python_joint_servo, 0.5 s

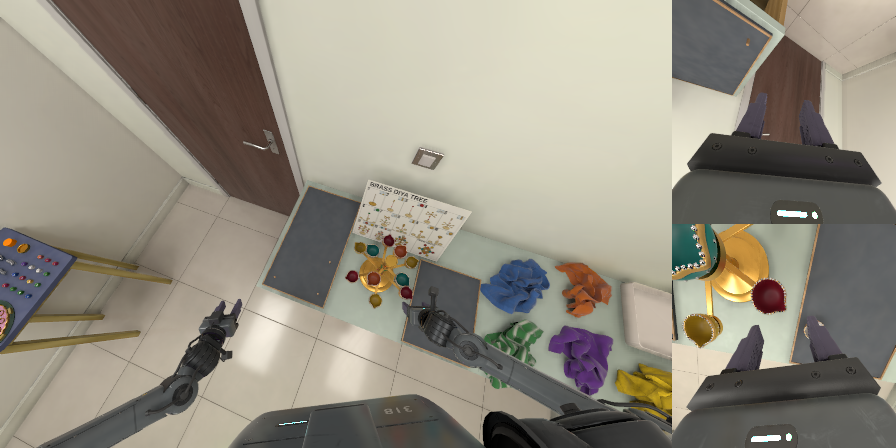R joints -31 53 -38 115 5 -50 -116, 203 -295 176, 31 -4 -95, -11 -99 0, 62. L joints -17 68 -63 110 38 -28 58, 273 361 216, 67 0 -74, 0 100 0, 47. Torso joints 748. Base. Head -6 69. Camera 216 -6 1055, 36 -4 -93, -10 -99 0
right.servo_j([-0.539, 0.932, -0.656, 2.005, 0.086, -0.869, -2.027])
right.gripper.move(0.062)
left.servo_j([-0.295, 1.180, -1.092, 1.922, 0.659, -0.482, 1.014])
left.gripper.move(0.047)
torso.move(0.748)
base.move(0.000, 0.000, 0.000)
head.move(-0.101, 1.200)

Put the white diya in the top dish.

right.servo_j([-0.504, 0.935, -0.754, 1.685, 0.097, -0.508, -2.174])
head.move(-0.098, 1.200)
